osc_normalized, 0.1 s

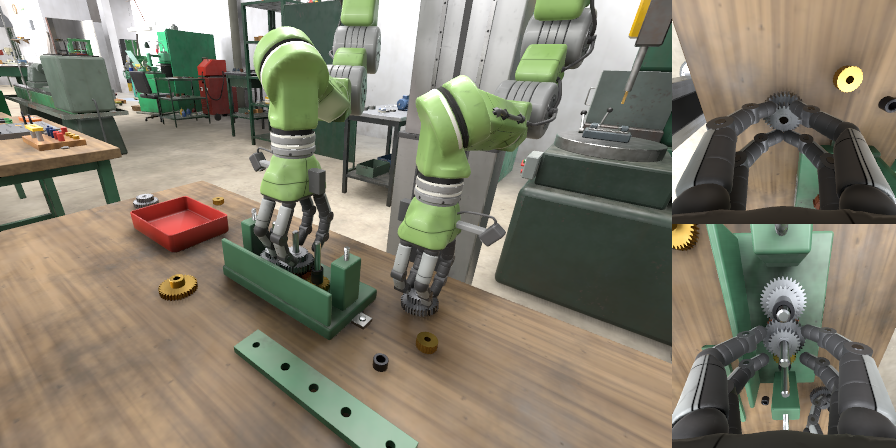R 508 -6 916, 0 0 -100, -100 1 0, 38, tips 18 -26 147, 18 27 146, -18 27 146, -18 -27 146. L 423 170 871, 0 -1 -100, 100 -2 1, 14, tips 20 14 145, 18 -16 146, -18 -7 144, -18 7 144. Base. Camera 832 311 1176, -72 -54 -44, -61 79 3

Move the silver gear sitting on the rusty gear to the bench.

[0.000, 0.000, 0.000, 0.000, 0.000, 0.000, 0.75, -0.003, 0.022, 0.000, 0.000, -0.020, 0.000, 0.000, -0.019, 0.000, 0.000, 0.018, 0.000, 0.000, -0.001, -0.003, 0.005, -0.006, -0.017, 0.76, 0.000, 0.000, 0.000, 0.000, 0.000, 0.000, 0.000, -0.006, -0.002, 0.000, 0.007, -0.002, 0.000, 0.000, 0.000]
